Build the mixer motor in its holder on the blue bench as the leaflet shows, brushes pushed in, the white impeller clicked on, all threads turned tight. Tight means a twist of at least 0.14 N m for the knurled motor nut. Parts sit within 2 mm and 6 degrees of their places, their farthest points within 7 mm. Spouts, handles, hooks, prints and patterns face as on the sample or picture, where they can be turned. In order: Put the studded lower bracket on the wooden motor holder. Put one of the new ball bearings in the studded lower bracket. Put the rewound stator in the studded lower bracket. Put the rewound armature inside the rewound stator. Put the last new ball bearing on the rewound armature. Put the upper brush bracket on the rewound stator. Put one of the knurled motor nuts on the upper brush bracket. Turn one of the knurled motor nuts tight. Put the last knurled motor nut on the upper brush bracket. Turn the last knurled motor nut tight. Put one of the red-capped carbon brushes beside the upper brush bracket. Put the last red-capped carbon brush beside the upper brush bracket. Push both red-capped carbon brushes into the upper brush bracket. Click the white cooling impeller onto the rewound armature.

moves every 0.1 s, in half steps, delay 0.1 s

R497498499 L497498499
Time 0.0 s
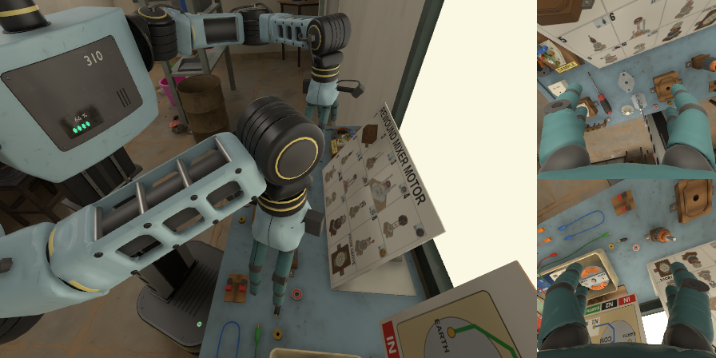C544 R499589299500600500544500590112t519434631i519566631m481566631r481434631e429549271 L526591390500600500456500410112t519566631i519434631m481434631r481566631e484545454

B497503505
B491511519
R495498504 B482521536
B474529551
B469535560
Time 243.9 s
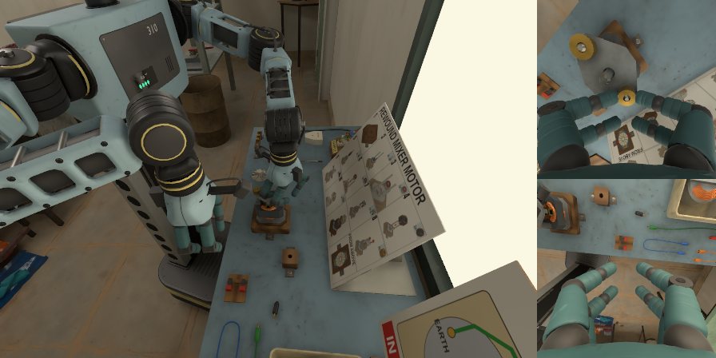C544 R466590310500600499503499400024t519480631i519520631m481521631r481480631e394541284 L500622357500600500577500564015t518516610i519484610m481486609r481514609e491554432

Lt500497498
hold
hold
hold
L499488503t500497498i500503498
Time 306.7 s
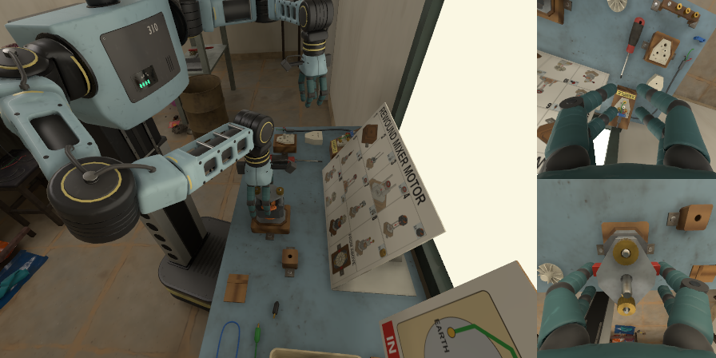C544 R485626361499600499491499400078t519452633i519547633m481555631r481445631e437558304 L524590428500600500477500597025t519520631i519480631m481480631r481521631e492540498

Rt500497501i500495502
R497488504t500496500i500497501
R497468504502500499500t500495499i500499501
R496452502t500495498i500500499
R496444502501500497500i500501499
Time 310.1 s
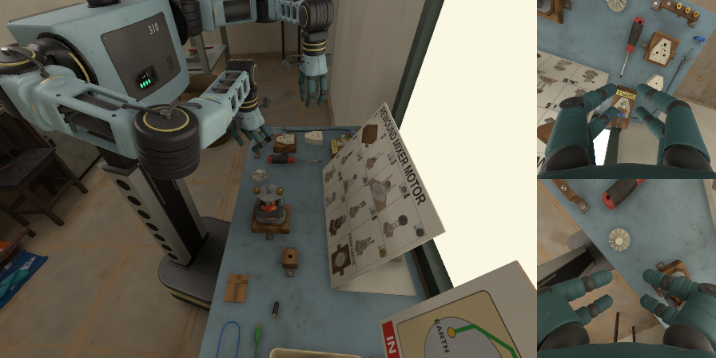C544 R478614403499600499579500439031t519477609i519525610m481524610r481476610e455553329 L525590429500600500477500597025t519520631i519480631m481480631r481521631e492540498

R494602520i500497499m500497500r500503499
R494606507t500503499i500496498m500495498r500504498
R496604500t500501499i500499499m500499499r500501499
R497594499t500500499i500499500m500499500
R496578497t500499501m500501501
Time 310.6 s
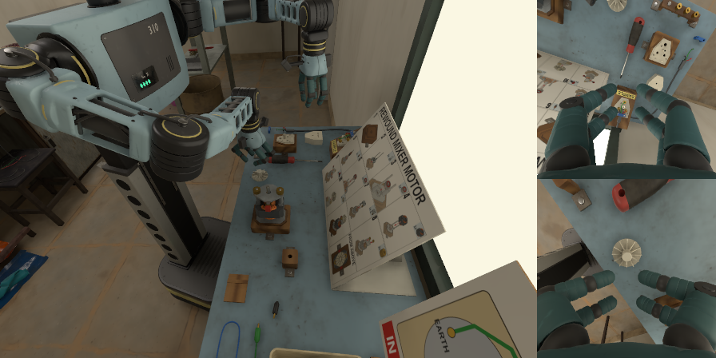C544 R477634407499600499585500447024t519480609i519520608m481520608r481480609e454561336 L525590429500600500477500597025t519520631i519480631m481480631r481521631e492540498

R496550497
R496526497
hold
hold
hold
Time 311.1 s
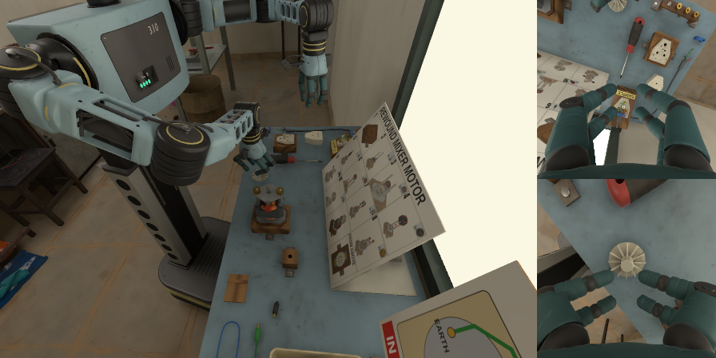C544 R477643407500600500585500447025t519479610i519521609m481521609r481479609e453566337 L525590429500600500477500597025t519520631i519480631m481480631r481521631e492540498

R497502499
R497514499500502500500
R497530499500506500500
R497542499
R497544499
R497532499
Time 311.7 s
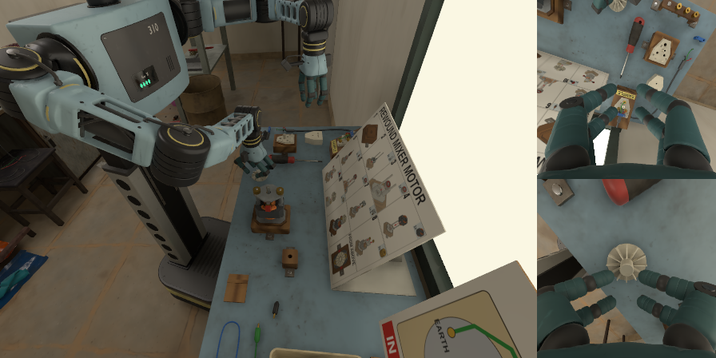C544 R477647407500600500584500445025t519479610i519521609m481521609r481479609e452567338 L525590429500600500477500597025t519520631i519480631m481480631r481521631e492540498

hold
hold
hold
hold
Rt500506499i500495500m500495499r500505500
Rm500495499
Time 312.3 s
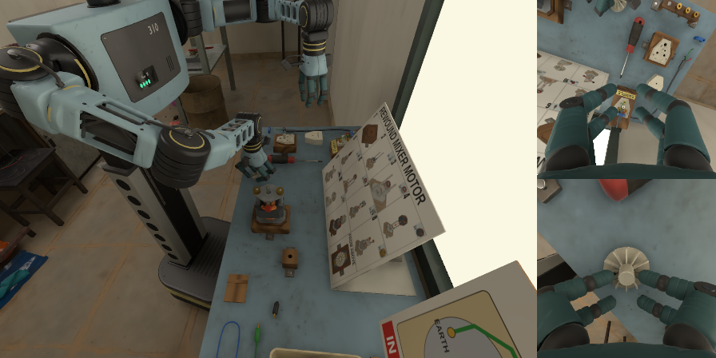C544 R477651407500600500583500445025t519479610i519521609m481521609r481479609e452569339 L525590429500600500477500597025t519520631i519480631m481480631r481521631e492540498

Ri500495500m500495500
Rt500505500i500495500m500495500r500505500
Rt500500501i500500501m500495500r500504500
Rt500499500i500501500m500495500r500504500
Rm500495500r500504500
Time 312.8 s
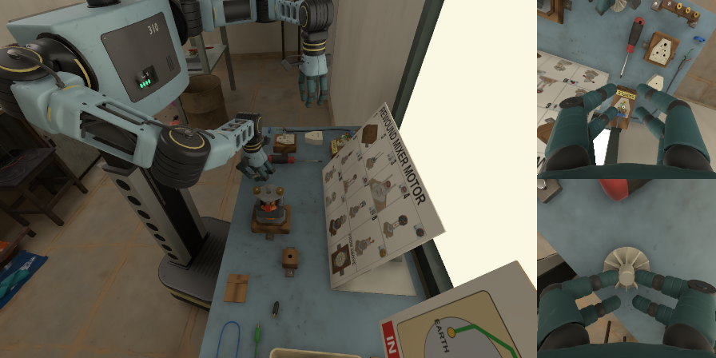C544 R477651407500600500583500445014t519485610i519516610m481514609r481486609e452569339 L525590429500600500477500597025t519520631i519480631m481480631r481521631e492540498

Ri500500499m500495500r500504500
Rm500495501r500504501
Rm500495500r500504501
Rm500496500r500505500
Rm500499500r500503500
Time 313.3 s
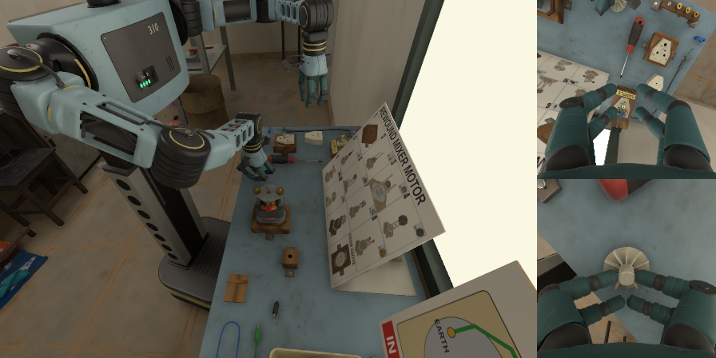C544 R477651406500600500583500445017t519484609i519517609m481507609r481491609e452569339 L525591429500600500477500597025t519520631i519480631m481480631r481521631e492540498

Rt500503498i500496498m500497497r500503497
Rt500506496i500492495m500493494r500506494
R497496499t500507495i500489493m500491492r500508492
R497482499t500506497r500508494
R497466499i500491495
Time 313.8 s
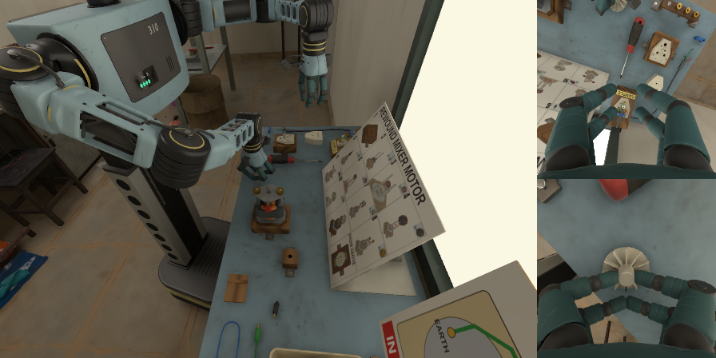C544 R477651407500600500583500445013t519486607i519515608m481505608r481494608e452569339 L525591429500600500477500597025t519520631i519480631m481480631r481521631e492540498

R497452499m500492495
R497448499
R497462499
hold
hold
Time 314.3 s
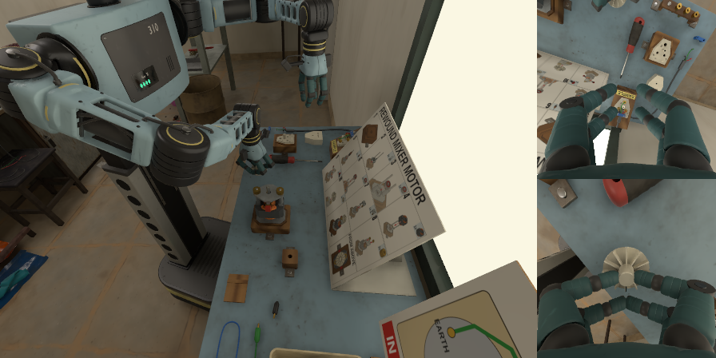C544 R477643407500600500583500445012t519486608i519514608m481505608r481494608e453566337 L525591429500600500477500597025t519520631i519480631m481480631r481521631e492540498

hold
hold
R499476498
R499452494
R502422477
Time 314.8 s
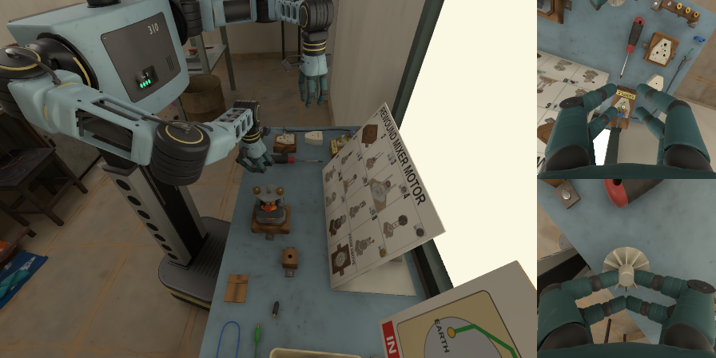C544 R477640406500600500583500445012t519486608i519514608m481504608r481494608e453565337 L525591429500600500477500597025t519520631i519480631m481480631r481521631e492540498

R506402457
R512398428
R518406403500502500500
R522418383e467456403
R524428373
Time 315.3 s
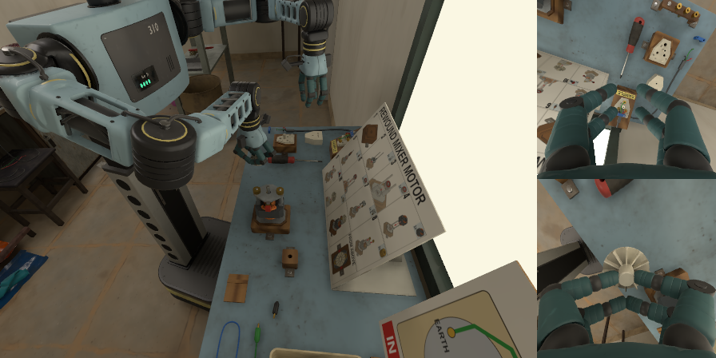C544 R479623395500600500583500444012t519486608i519514608m481504608r481494608e453556326 L525591429500600500477500597025t519520631i519480631m481480631r481521631e492540498

R526434368
R525438366
R524442369
R525450375
R518470398
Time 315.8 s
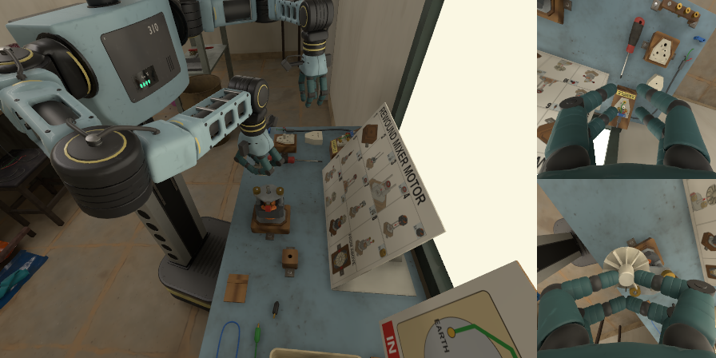C544 R485610369500600501583500444012t519486608i519514608m481504608r481494608e443548307 L525590429500600500477500597025t519520631i519480631m481480631r481521631e492540498

R513490425
R507502455
hold
hold
hold
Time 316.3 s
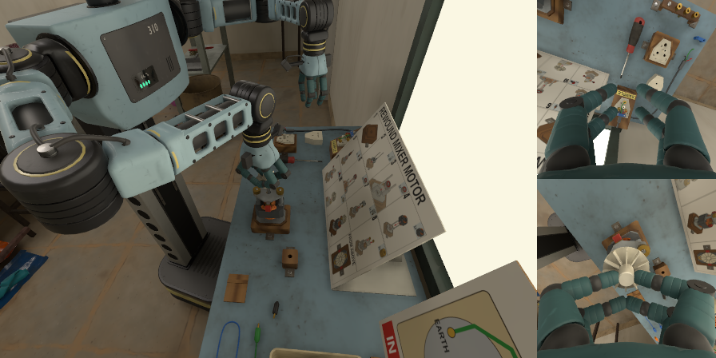C544 R487608357500600500583500444012t519486608i519514608m481504608r481494608e436546300 L525590428500600500477500597025t519520631i519480631m481480631r481521631e492540498

hold
R496508502
R496518502499498498500
R496522502
R496520502
R497516499
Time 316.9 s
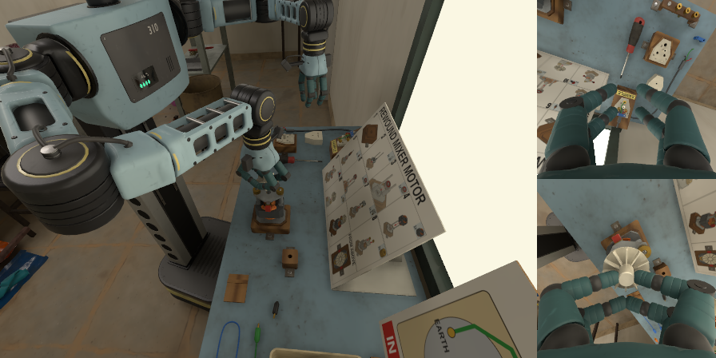C544 R487610357500600500583500445012t519486608i519514608m481504608r481494608e436546300 L525590428500600500477500597025t519520631i519480631m481480631r481521631e492540498

R497514499
R497510499
hold
hold
hold
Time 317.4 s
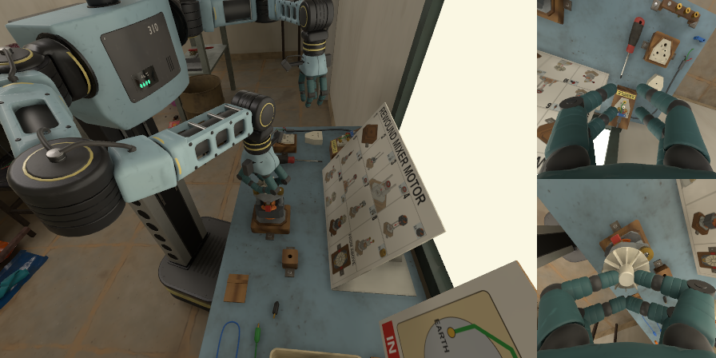C544 R487613357501600500583499445012t519486608i519514608m481504608r481494608e436548301 L525590428500600500477500597025t519520631i519480631m481480631r481521631e492540498

Rt500506496i500489492m500491492r500509492
R498506501t500510493i500484487m500486487r500514487
R498512501t500511492i500483485m500485485r500515485
R498516501i500483486m500485486r500516486
R496516500m500485486
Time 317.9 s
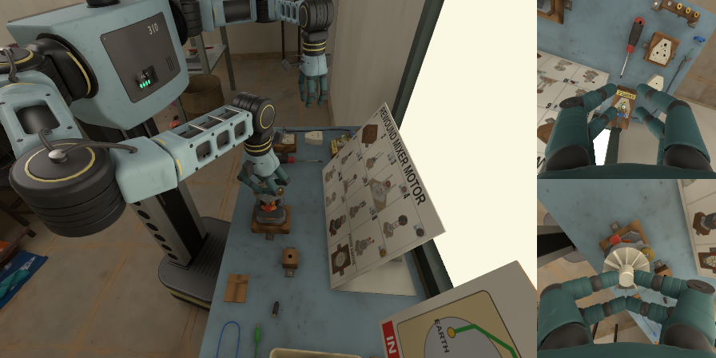C544 R487614357501600500583499445011t519486608i519514608m481504607r481494607e437548301 L525590428500600500477500597025t519520631i519480631m481480631r481521631e492540498

R496516500
R496516500
R496518502
R498520501
R497522499
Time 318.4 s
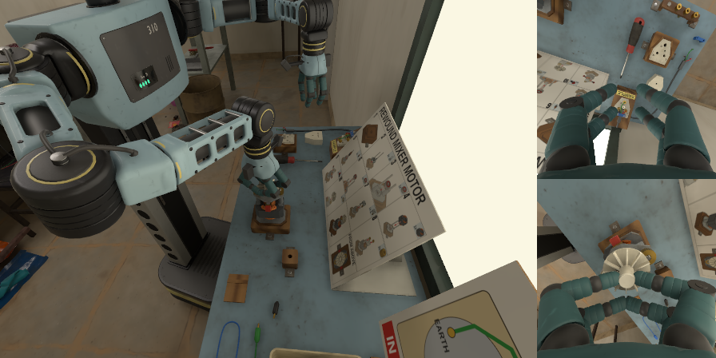C544 R487616358501600500583499445011t519487606i519514606m481504607r481494607e436549301 L524590429500600500477500597025t519520631i519480631m481480631r481521631e492540498

R497522499
R497524499
hold
R497524499
hold
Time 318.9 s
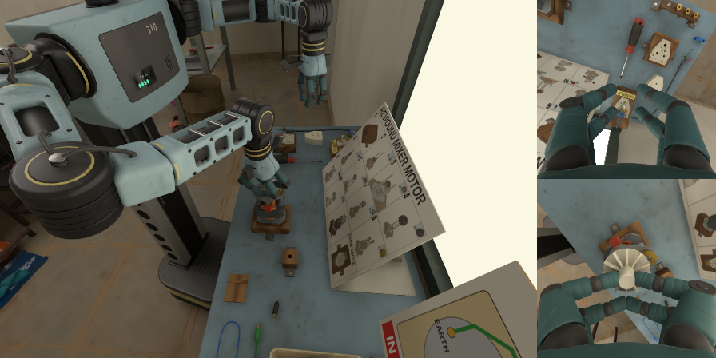C544 R487617358502600501583499445010t519487606i519514605m481504607r481494607e436549301 L524590428500600500477500597025t519520631i519480631m481480631r481521631e492540498

R497524499
hold
R497524499i500484490
hold
hold
R497526499
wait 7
R499502498499500503500
R497504499497500504500
R497506499495500504500
hold
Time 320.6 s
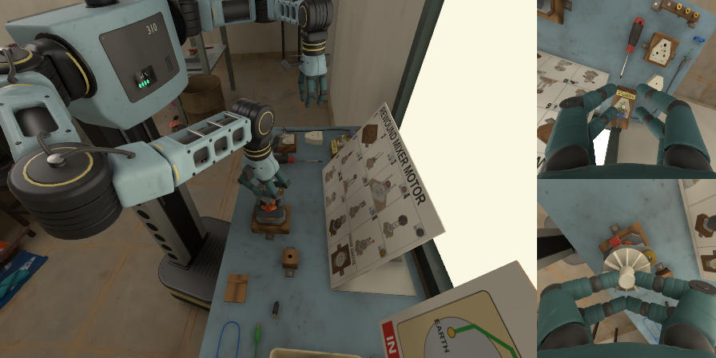C544 R487617358502600502583500445011t519487606i519514605m481504607r481494607e436550300 L524591429500600500477500597025t519520631i519480631m481480631r481521631e492540498

hold
hold
R498500501500500500500
hold
hold
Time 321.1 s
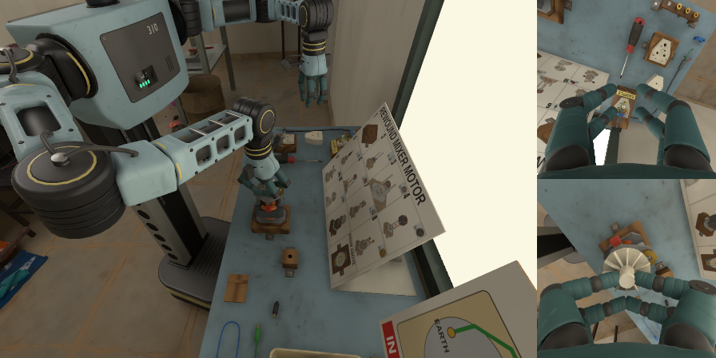C544 R487616358501600501583500445011t519487606i519514606m481504607r481494607e436549301 L525590428500600500477500597025t519520631i519480631m481480631r481521631e492540498

hold
R498498501500500500500
Ri500483488
Rm500486486r500515486
Rm500487486r500514486
Rm500488487r500512487
Rt500505497i500492495m500495494r500505494
Rt500499500i500501500m500504500r500496500
Rt500498500i500502500m500506501r500494501
Rt500496500i500504500m500508501r500492501
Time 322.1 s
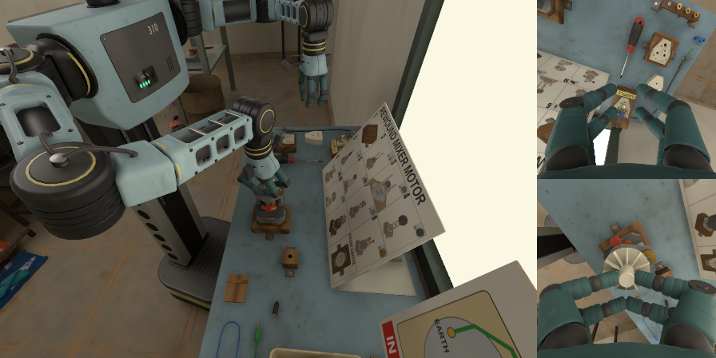C544 R487616358501600501583500445014t519485607i519515607m481506607r481492607e436549301 L525590428500600500477500597025t519520631i519480631m481480631r481521631e492540498

Rt500490501i500509501m500519501r500482501
R497502499t500488502i500511502m500517501r500485501
Rt500494501i500508502m500513501
R497500499i500502501r500495501
R497492499498500501500t500500501
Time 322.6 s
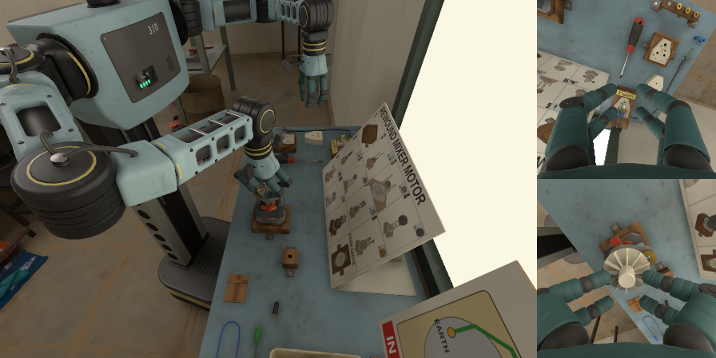C544 R487616358501600501583500445032t519476608i519524609m481524609r481476608e436549301 L525590429500600500477500597025t519520631i519480631m481480631r481521631e492540498

R497482499m500501501r500499501
R497458499498500501500
R497434499
R497416499m500499500
R497404499r500501500
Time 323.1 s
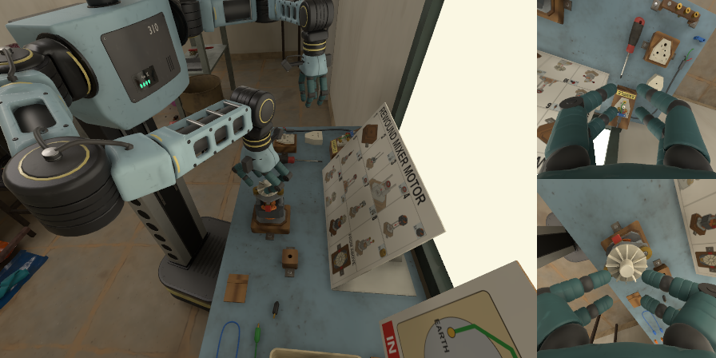C544 R487609358501600500583500445032t519476609i519524609m481525609r481475609e436547300 L525590428500600500477500597025t519520631i519480631m481480631r481521631e492540498

R496402500
R497400499
R497410499
R497424499
R498446501
